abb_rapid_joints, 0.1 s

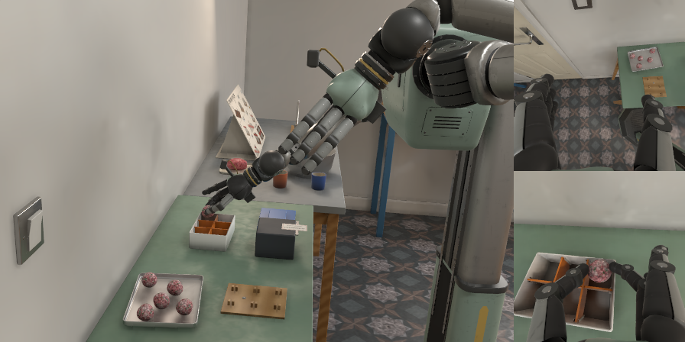R joints -2 54 -37 102 5 -32 147, 558 -347 79, 78 1 -63, 3 -100 2, 29, tips 0 -25 144, 23 84 143, 0 22 146, -23 78 145. L joints 68 121 -41 143 -64 14 -157, 379 436 496, 60 -5 -80, -22 -97 -11, 126, tips 0 76 145, 23 -74 147, 0 -74 147, -23 -74 147. Torso joints 931. Base. Camera 492 1367 754, -4 -95 -31, -100 3 5
T_ROB_R: MoveAbsJ [-1.7,54.2,-36.5,101.9,4.9,-32.0,147.4], vmax, fine, tool0;
T_ROB_R: g_MoveTo 29.2;
T_ROB_R: Set_thumb [0.0,-24.8,144.5];
T_ROB_R: Set_index [23.0,84.0,143.1];
T_ROB_R: Set_middle [0.0,22.1,146.2];
T_ROB_R: Set_ring [-23.0,78.4,144.7];
T_ROB_L: MoveAbsJ [68.0,121.3,-40.5,142.5,-64.0,13.9,-157.0], vmax, fine, tool0;
T_ROB_L: g_MoveTo 126.1;
T_ROB_L: Set_thumb [0.0,75.8,144.9];
T_ROB_L: Set_index [23.0,-74.1,146.5];
T_ROB_L: Set_middle [0.0,-74.1,146.5];
T_ROB_L: Set_ring [-23.0,-74.1,146.5];
Set_torso [930.7];
Set_base [0.0,0.0,0.0];

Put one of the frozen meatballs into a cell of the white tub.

T_ROB_R: MoveAbsJ [-1.7,53.4,-36.9,100.5,5.5,-31.1,146.6], vmax, fine, tool0;
T_ROB_R: g_MoveTo 14.3;
T_ROB_R: Set_thumb [0.0,-14.0,140.9];
T_ROB_R: Set_index [23.0,89.4,139.4];
T_ROB_R: Set_middle [0.0,4.8,140.2];
T_ROB_R: Set_ring [-23.0,78.0,144.9];
Set_base [0.0,0.1,0.0];
